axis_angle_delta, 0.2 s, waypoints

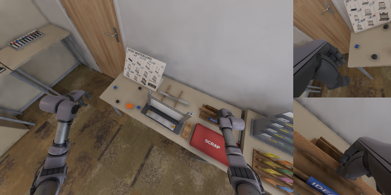R 473 -618 59, 8 -4 -100, 89 -45 9, 0, tips 15 40 124, 21 53 126, 5 53 124, -11 40 63, -27 38 57. L 501 401 286, 1 0 -100, -100 0 -1, 33, tips 15 -22 124, 23 -71 126, 5 -71 126, -11 -40 66, -27 -38 59. Base. Head 0 63. Camera 223 0 885, 45 0 -89, 0 -100 0

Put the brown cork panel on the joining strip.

right position: 0.0 0.0 0.9; thumb: 0.3 2.7 -1.3; index: -0.1 -1.7 -0.7; middle: 0.0 -1.1 -0.7; ring: 0.0 0.0 -0.3; little: 0.0 0.0 -0.1
left gripper: 3.4; thumb: 0.0 0.1 0.0; index: 0.0 0.1 0.0; middle: 0.0 0.0 0.0; ring: 0.0 0.0 0.0; little: 0.0 0.0 0.0
